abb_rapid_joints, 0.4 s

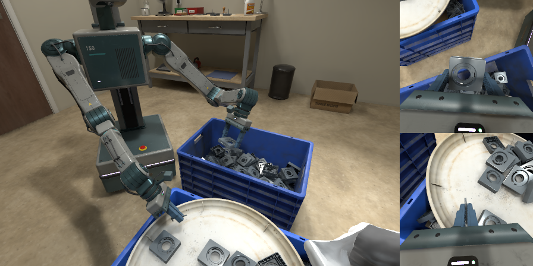R joints 52 -21 32 17 -54 110, 802 132 379, 38 54 -75, 92 -31 24, 4. L joints 21 41 93 66 -103 -64, 567 433 468, 13 -39 -91, -96 -29 -1, 74. Torso joints 309. Camera 1220 76 983, -80 26 -54, 32 95 -2
T_ROB_R: MoveAbsJ [51.6,-20.8,31.8,16.8,-54.4,110.4], vmax, fine, tool0;
T_ROB_R: g_MoveTo 4.1;
T_ROB_L: MoveAbsJ [21.5,41.5,92.8,65.7,-103.0,-63.9], vmax, fine, tool0;
T_ROB_L: g_MoveTo 74.1;
Set_torso [309.0];

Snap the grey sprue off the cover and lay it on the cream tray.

T_ROB_R: MoveAbsJ [55.5,-20.5,20.0,18.9,-46.2,107.9], vmax, fine, tool0;
T_ROB_R: g_MoveTo 24.1;
T_ROB_L: MoveAbsJ [8.3,55.4,96.1,68.5,-95.2,-62.5], vmax, fine, tool0;
T_ROB_L: g_MoveTo 64.5;
